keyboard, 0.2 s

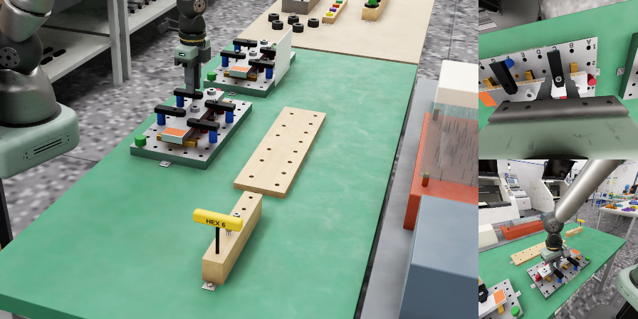R -103 639 1491, 0 100 0, 41 0 91, 25. Base. Camera 1547, 1 50 87, 100 -3 0

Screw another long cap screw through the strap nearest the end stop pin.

> q13 x25
